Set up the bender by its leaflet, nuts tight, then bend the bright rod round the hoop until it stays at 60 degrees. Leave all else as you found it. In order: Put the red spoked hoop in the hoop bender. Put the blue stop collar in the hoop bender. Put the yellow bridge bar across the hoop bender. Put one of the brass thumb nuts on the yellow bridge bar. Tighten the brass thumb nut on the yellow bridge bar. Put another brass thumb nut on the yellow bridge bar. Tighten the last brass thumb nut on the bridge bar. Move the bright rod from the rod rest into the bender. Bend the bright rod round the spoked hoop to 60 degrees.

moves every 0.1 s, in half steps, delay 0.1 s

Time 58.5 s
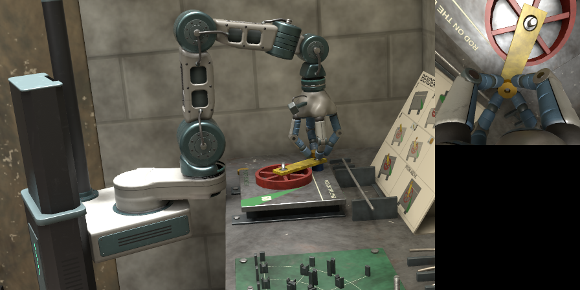C516 R551620636501600500513500599025t500478655i522500655m500522655r478500656e481537627

R500500500500622500500
R500500500500622500500
R500500500500622500500
R500500500500620502500
R500500500500620502500
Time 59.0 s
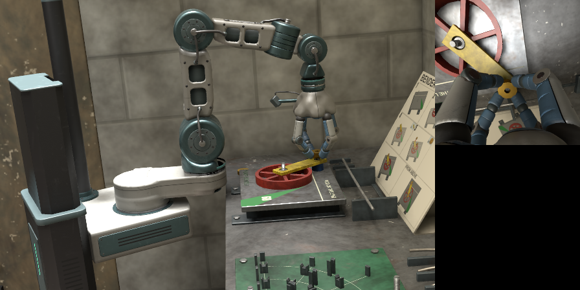C516 R551620636501600500595500532025t500478655i522500655m500522655r478500656e481537634

R500500500500622500500t500521489r536499475
R500500500500622500500r536499475
R500500500500622500500i465499476r536499475
R500500500500622500500
R500500500500622498500
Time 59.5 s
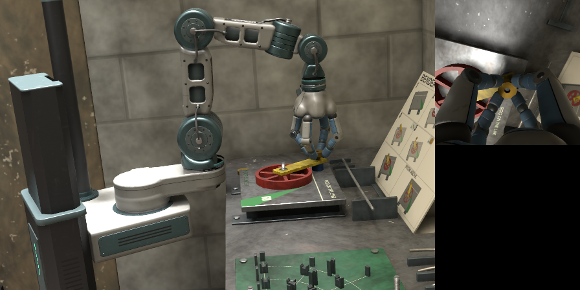C516 R551620636500600500570500429026t500477655i522500655m500522655r478500656e481537641

R500500500502620498500
R500498500502620500500i465499476r536499475
R500498500500622500500i464499476m499464475r536499475
R500498500500622500500i464499476m499464475r536499475
R500498500500622498500i465499475m499464475r536499474
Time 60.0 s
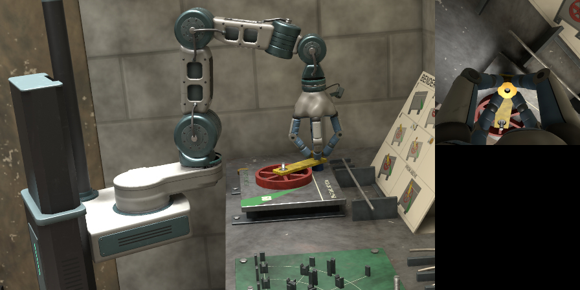C516 R551620636500600500468500405026t500477655i522500655m500522655r478500656e482538646

R502500500500620500500t500516492i472499483m499472482r529499482
R502500500500600500500t500506497i490500495m500490495r510500495
R502498500500570498500t500499500i501500500m500501500r499500500
R500500500500514498500t500497500i503500500m500503500r497500500
R500500500500460500500t500495500i505500500m500504500r496500500
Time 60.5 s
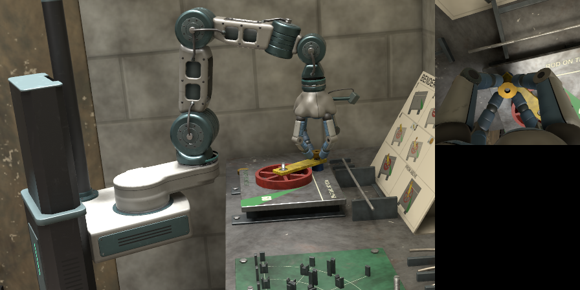C516 R551620636501600500414500449030t500475655i524500656m500525656r475500656e482538649

R500500500500416500500t500492501i508500501m500507501r492500501
R500500500500390500500t500492502i509500501m500509501r491500501
R500500500500378500500t500495502i506500501m500506501r494500501
R500502500500378500500i503500501
R500502500500378500500
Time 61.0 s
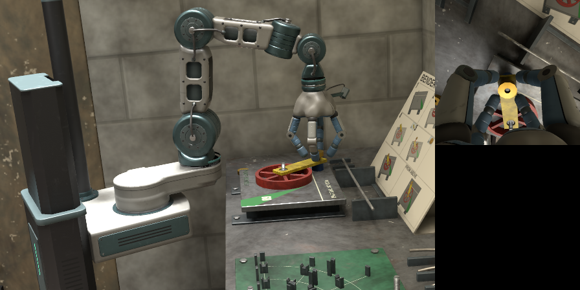C516 R551620636501600500492500400047t500467657i533500657m500533657r467500657e482537646

R500500500500378500500
R500498500498378500500e497500472
R500500500498378500500
R500500498500376500500
R500500500500376502500
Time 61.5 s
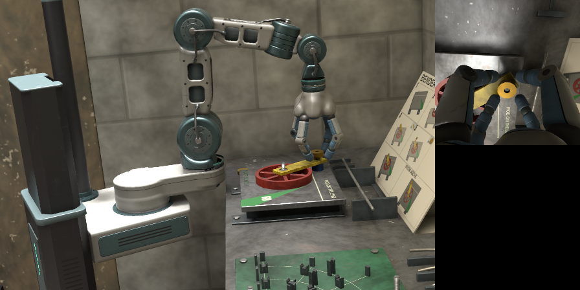C516 R551620636501600500586499449047t500467657i534500657m500533657r467500657e481537639

R498500500500378502500
R500500500500378500500
R500500500500378500500
R500500500500378500500
R500500500500378500500
